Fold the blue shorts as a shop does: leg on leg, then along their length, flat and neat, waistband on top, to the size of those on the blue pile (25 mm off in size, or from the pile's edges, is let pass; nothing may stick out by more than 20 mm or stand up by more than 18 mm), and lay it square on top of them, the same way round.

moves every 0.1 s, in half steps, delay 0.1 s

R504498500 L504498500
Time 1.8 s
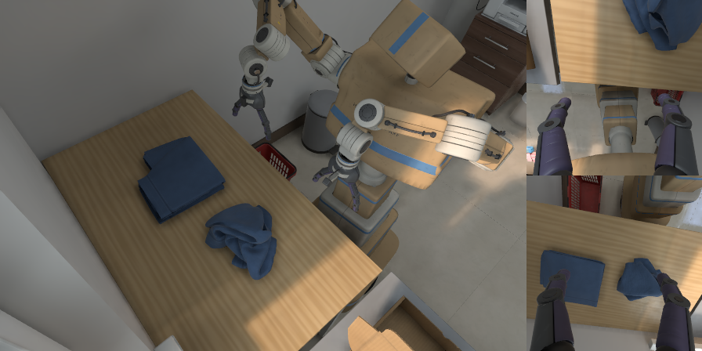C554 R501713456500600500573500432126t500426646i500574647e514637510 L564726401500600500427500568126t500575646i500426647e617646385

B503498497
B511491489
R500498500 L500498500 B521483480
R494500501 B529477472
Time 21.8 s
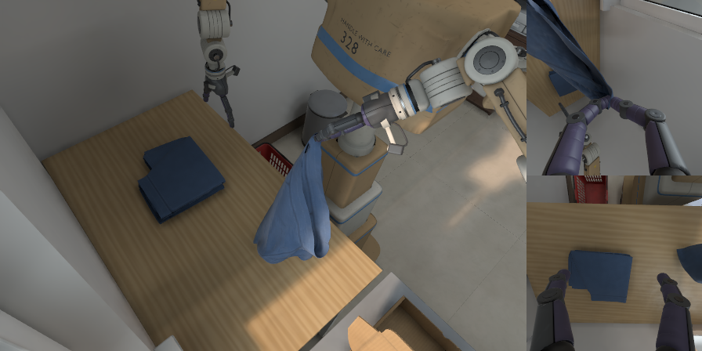C554 R474714471501600500563500422126t500426646i500574647e474604509 L534634371418558498454433441000t500501641i500491647e622610336

R501494502 L503484501
Re500498496 L503488503e497498499
hold
hold
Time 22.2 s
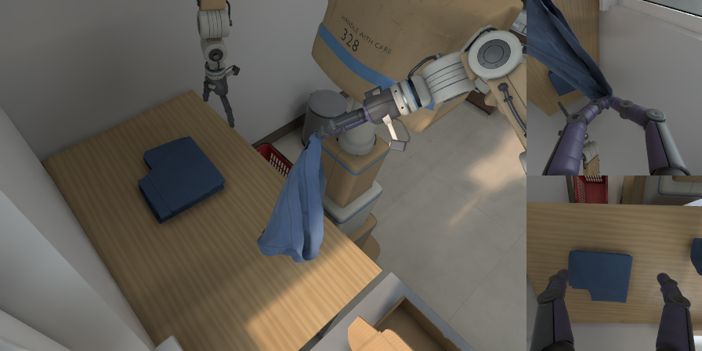C554 R474714471501600500563500422126t500426646i500574647e474603509 L534631370418558497454433441000t500501641i500491647e622608336

hold
hold
hold
hold
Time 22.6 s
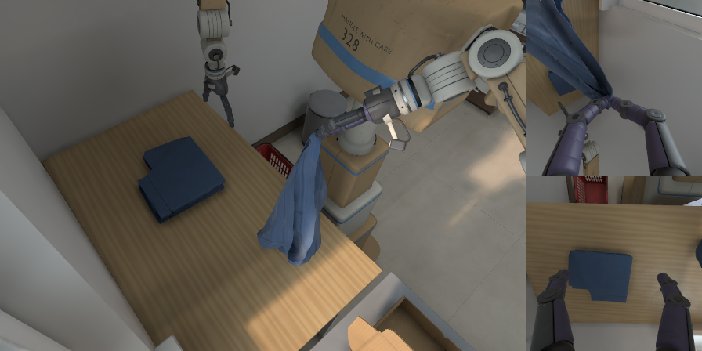C554 R474713471501600500563500422126t500426646i500574647e474603509 L534631371418558497454433441000t500501641i500491647e622608336

hold
hold
hold
hold
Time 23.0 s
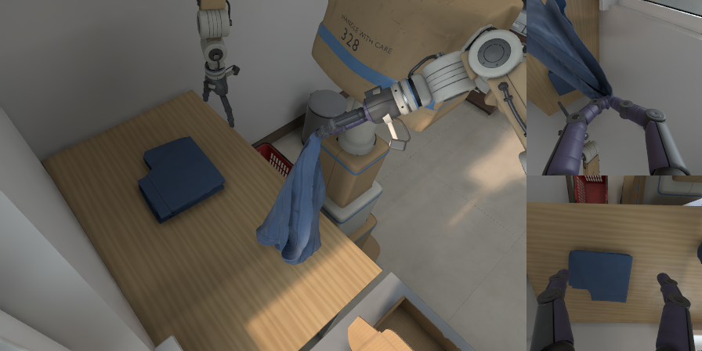C554 R474713471501600500563500422126t500426646i500574647e474603509 L534631371418558497454433441000t500501641i500491647e622608336

hold
hold
hold
hold
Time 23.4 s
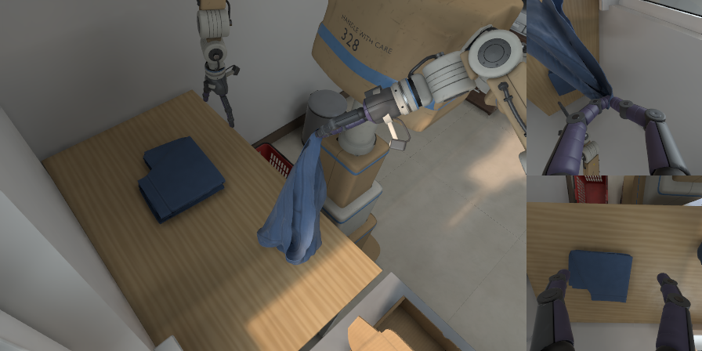C554 R474713471501600500563500422126t500426646i500574647e474603509 L534631371418558497454433441000t500501641i500491647e622608336

hold
hold
hold
hold
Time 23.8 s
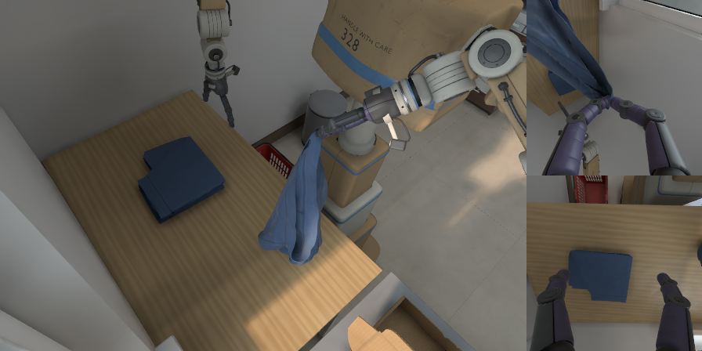C554 R474713471501600500563500422126t500426646i500574647e474603509 L534631371418558497454433441000t500501641i500491647e622608336

hold
hold
R503498501
hold
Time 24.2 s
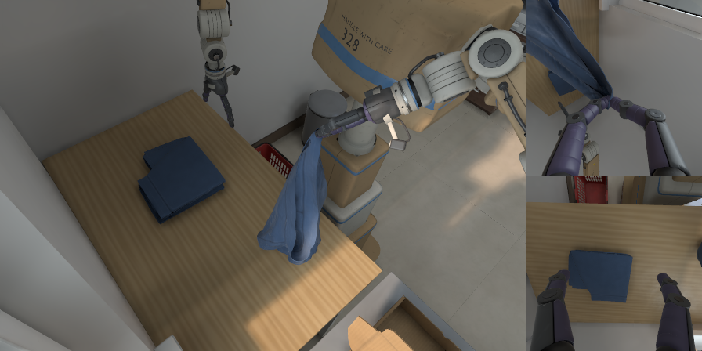C554 R474713471501600500563500422126t500426646i500574647e474603509 L534631371418558497454433441000t500501641i500491647e622608336

hold
hold
hold
hold
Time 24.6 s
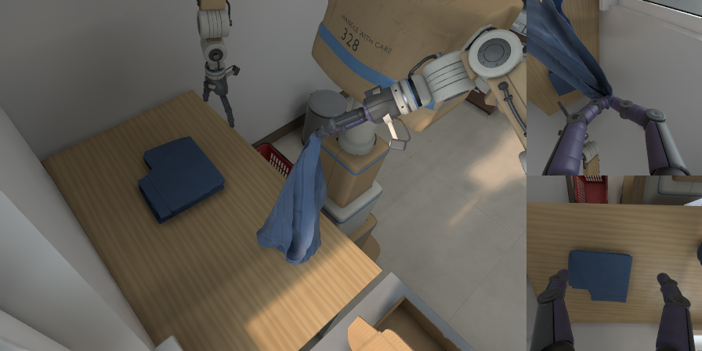C554 R474714470501600500563500422126t500426646i500574647e474603509 L534631371418558497454433441000t500501641i500491647e622608336

hold
hold
hold
R504496494492488502500t500501500i500499500e495510513 L503494501490506498500e503490501
R507498486485478505500t500506502i500491503e495518531 L502492499478512495500e503474501
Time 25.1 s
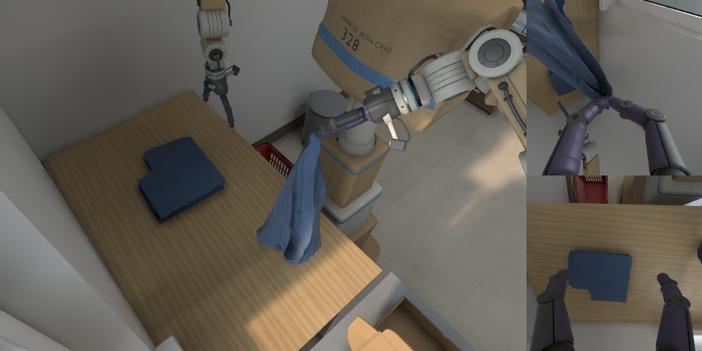C554 R474714471501600500563500422126t500426646i500574647e474603509 L534631371418558497454433441000t500501641i500491647e622608336

R507498486483474506500t500502500i500498500e495522537 L502490499474516492500e502468504
R507498486480474505500t500510503i500485504e496526539 L502490499474516492500e503470505
R506498484480474505500t500500499i500501498e497526541 L501490497472516493500e501470506
R506500484480472505500t500509502i500486503e499530540 L503492497472516493500e499472507
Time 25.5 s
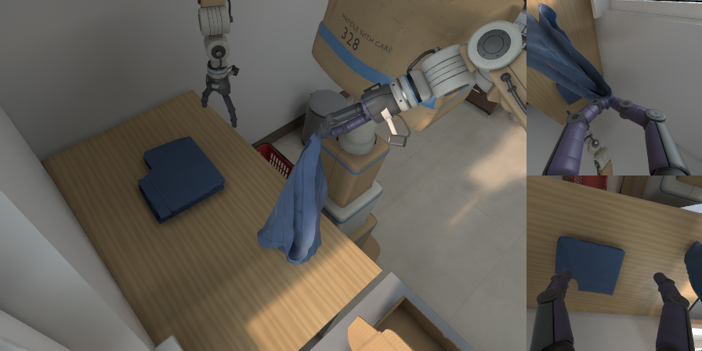C554 R474713467498599488576493435121t500430647i500568648e473607517 L534630370421561496446427458000t500501641i500491647e622602337

R505498482480472505500t500498498i500505497e500530538 L504490498474516492500e500468509
R505498482481474507500t500508501i500488502e502530537 L502490499474516492500e502468508
R506498484481474507500t500497498i500506497e503532536 L501490497472516493500e499466512
R506498484482474504500t500507501i500491501e504528533 L503492497475516494500e501472511
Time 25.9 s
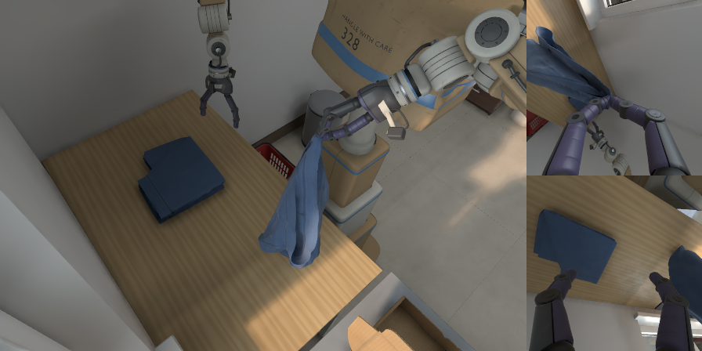C554 R475714462499596474588488453110t500435648i500562649e473613525 L534629369424565492438424480000t500501641i500491647e623595339

R506498484480474505500t500497499i500507498 L504490498474516492500e501470511
R506498484480474505500t500499499i500504499 L503490497474514492500e500466513
R505498482480474505500i500506498 L501490497472516493500e500468513
R505498482480474505500t500501499i500503499 L502492499473516495500e500470513
